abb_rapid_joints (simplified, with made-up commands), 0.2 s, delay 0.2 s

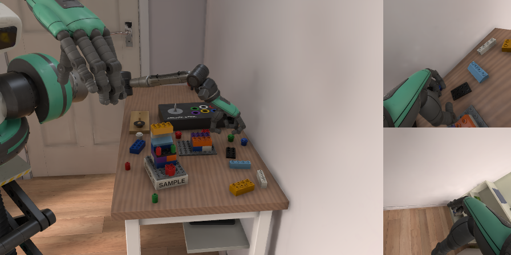R joints 141 16 -76 75 -95 103 -122, 536 -2 385, 0 0 -100, 100 0 0, 96, tips 15 -12 123, 21 106 124, 4 106 125, -13 107 122, -28 104 102. L joints 1 75 31 98 59 -74 30, 512 570 61, -1 0 -100, -87 -49 1, 20, tips 16 -22 106, 17 -71 107, 6 -44 73, -10 -40 65, -21 -39 59. Torso joints 133. Base. Camera 905 -315 537, -46 78 -43, 85 53 4
T_ROB_R: MoveAbsJ [141.3,16.1,-75.7,75.4,-95.2,103.0,-121.5], v10, fine, tool0;
T_ROB_R: g_MoveTo 96.0;
T_ROB_R: Set_thumb [15.0,-12.0,123.1];
T_ROB_R: Set_index [21.1,105.6,124.2];
T_ROB_R: Set_middle [4.0,106.3,125.3];
T_ROB_R: Set_ring [-12.5,106.7,121.6];
T_ROB_R: Set_little [-28.1,104.4,102.2];
T_ROB_L: MoveAbsJ [0.6,75.4,30.6,98.5,59.3,-74.3,30.5], v10, fine, tool0;
T_ROB_L: g_MoveTo 20.4;
T_ROB_L: Set_thumb [16.1,-21.9,105.7];
T_ROB_L: Set_index [16.9,-70.9,106.7];
T_ROB_L: Set_middle [6.1,-43.6,72.5];
T_ROB_L: Set_ring [-9.9,-40.3,64.7];
T_ROB_L: Set_little [-20.9,-39.4,58.7];
Set_torso [132.9];
Set_base [0.0,0.0,0.0];

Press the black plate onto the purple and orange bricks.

T_ROB_L: MoveAbsJ [2.2,79.1,22.5,94.2,62.6,-65.8,29.0], v200, fine, tool0;
T_ROB_L: g_MoveTo 24.3;
T_ROB_L: Set_thumb [16.1,-19.2,107.0];
T_ROB_L: Set_index [16.7,-74.3,108.0];
T_ROB_L: Set_middle [6.1,-43.5,73.3];
T_ROB_L: Set_ring [-10.0,-40.2,66.0];
T_ROB_L: Set_little [-21.1,-39.4,59.1];
